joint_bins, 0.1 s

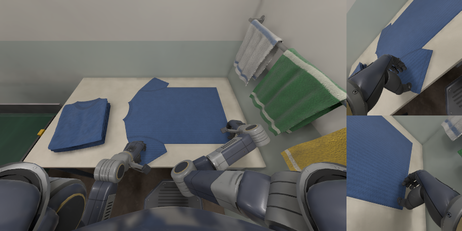R joints -56 36 106 115 -7 -76 -53, 410 -322 851, 0 -3 -100, 99 -17 0, 40, tips 15 21 124, 21 74 125, 4 78 125, -12 77 122, -28 80 109. L joints -3 -38 -2 135 2 -60 -6, 286 164 851, 1 0 -100, -99 17 -1, 43, tips 15 -18 124, 21 -75 125, 4 -77 125, -12 -78 122, -27 -80 109. Torso joints 603. Base. Head 0 54. Camera 104 0 1454, 58 0 -81, 0 -100 0

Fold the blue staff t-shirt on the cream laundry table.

128 128 128 128 128 128 128 116 128 127 128 128 129 128 128 127 128 128 128 128 128 128 128 128 128 128 128 128 128 128 117 128 128 128 128 127 128 128 128 128 128 128 128 128 128 128 128 128 128 128 128 128
